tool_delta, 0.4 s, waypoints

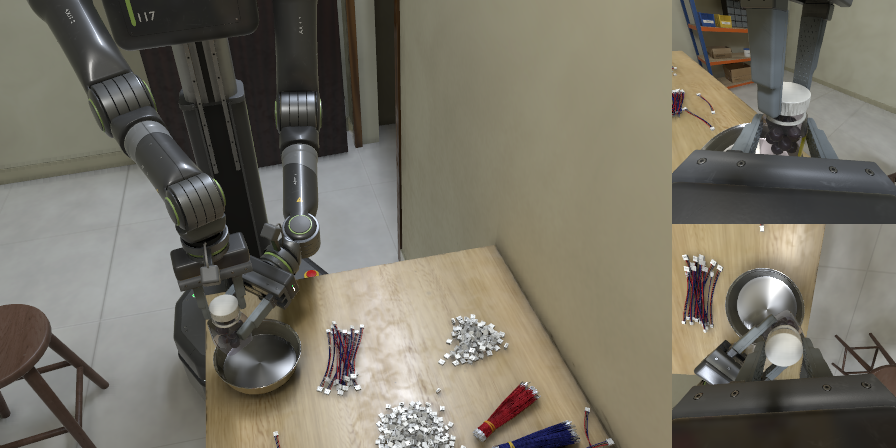R -235 690 674, -1 100 0, -94 0 -33, 47. L -233 737 676, -56 21 -80, -82 0 57, 54. Camera 1583, -5 62 78, 100 8 0

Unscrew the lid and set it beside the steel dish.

R498501482500500495490 L500500500500500500490
